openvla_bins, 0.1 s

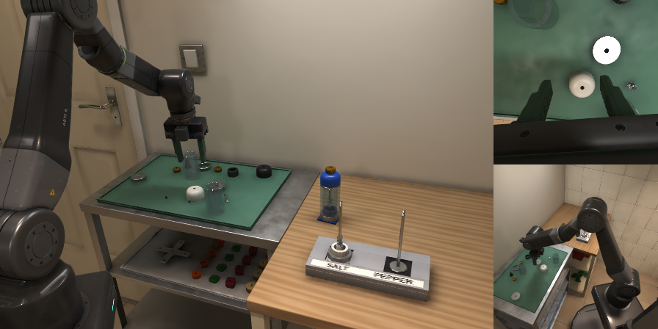R -159 -20 1202, 10 85 51, 97 2 -23, 59. Base. Camera 603, -7 -90 -43

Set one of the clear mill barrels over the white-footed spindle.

124 121 145 123 128 129 145 128 128 128
